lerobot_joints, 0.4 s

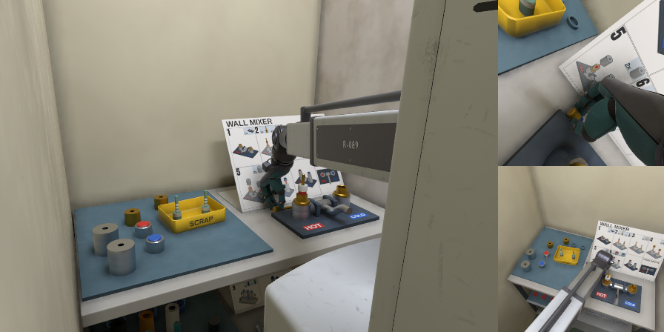R joints 11 80 148 2 -56 -29, 714 -127 24, -21 -23 -95, 94 22 -26, 16, tips 16 31 121, 23 65 123, 6 59 122, -8 31 75, -18 31 66. Torso joints 699. Base. Camera -147 353 433, 88 -39 -28, -40 -92 2
{"j1.pos": 11.2, "j2.pos": 79.6, "j3.pos": 148.2, "j4.pos": 1.6, "j5.pos": -56.0, "j6.pos": -29.4, "grip.pos": 17, "thumb_x.pos": 15.5, "thumb_y.pos": 31.1, "thumb_z.pos": 121.2, "index_x.pos": 23.4, "index_y.pos": 64.9, "index_z.pos": 122.6, "middle_x.pos": 6.4, "middle_y.pos": 58.6, "middle_z.pos": 122.4, "ring_x.pos": -8.3, "ring_y.pos": 30.5, "ring_z.pos": 74.6, "little_x.pos": -17.6, "little_y.pos": 31.2, "little_z.pos": 66.2, "t1.pos": 698.9, "forward.pos": 0.0, "left.pos": 0.0, "turn_left.pos": 0.0}

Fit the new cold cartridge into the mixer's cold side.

{"j1.pos": 10.8, "j2.pos": 79.6, "j3.pos": 147.7, "j4.pos": 1.4, "j5.pos": -55.9, "j6.pos": -29.0, "grip.pos": 1, "thumb_x.pos": 15.9, "thumb_y.pos": 36.4, "thumb_z.pos": 119.5, "index_x.pos": 23.5, "index_y.pos": 62.7, "index_z.pos": 121.8, "middle_x.pos": 5.9, "middle_y.pos": 54.1, "middle_z.pos": 121.0, "ring_x.pos": -8.2, "ring_y.pos": 29.2, "ring_z.pos": 69.5, "little_x.pos": -16.5, "little_y.pos": 31.1, "little_z.pos": 62.7, "t1.pos": 698.8, "forward.pos": 0.0, "left.pos": 0.0, "turn_left.pos": 0.0}
